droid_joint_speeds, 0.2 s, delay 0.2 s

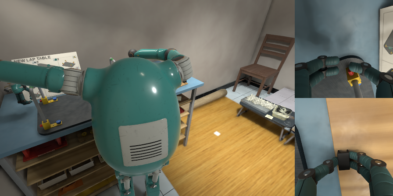R joints 89 38 -72 75 -95 85 -52, 550 -90 882, 1 1 -100, 29 -96 0, 18, tips 0 -18 144, 12 17 146, -12 17 146. L joints 73 97 -87 64 -52 72 -34, 410 617 906, 7 -22 -97, 98 -14 10, 18, tips 0 18 129, 12 -17 131, -12 -17 131. Torso joints 467. Base. Camera -604 87 1466, 82 -20 -54, -25 -97 -1

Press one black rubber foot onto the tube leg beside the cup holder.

[0.31, 0.16, 0.17, 0.26, 0.26, 0.36, 0.20, 0.98, 0.000, 0.000, 0.000, 0.000, 0.000, 0.000, 0.000, 0.000, 0.000, 0.00, 0.00, 0.00, 0.00, 0.00, 0.00, 0.00, 0.86, 0.000, 0.000, 0.000, 0.000, 0.000, 0.000, 0.000, 0.000, 0.000, 0.000, 0.000, 0.000, 0.00]
